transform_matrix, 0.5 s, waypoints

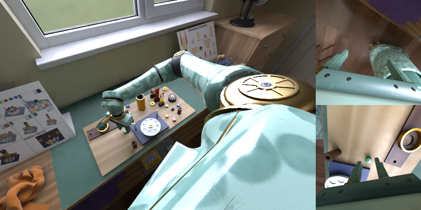R 456 -209 772, 0 1 -100, 98 21 0, 36. L 243 297 673, 0 0 -100, 0 -100 0, 110. Base. Head -52 49. Camera 131 -62 1326, 40 -52 -76, -79 -61 0
right matrix: -0.214 0.977 -0.002 0.456 0.977 0.214 0.008 -0.209 0.008 -0.001 -1.000 0.772; gripper: 0.036
left matrix: 1.000 0.000 -0.001 0.243 0.000 -1.000 0.000 0.297 -0.001 0.000 -1.000 0.673; gripper: 0.110
base: 0.000 0.000 0.000
head: -0.916 0.862

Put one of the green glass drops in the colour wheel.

right matrix: -0.215 0.977 -0.002 0.456 0.977 0.215 0.008 -0.210 0.008 0.000 -1.000 0.751; gripper: 0.034
left matrix: 1.000 0.000 0.000 0.243 0.000 -1.000 0.000 0.297 0.000 0.000 -1.000 0.673
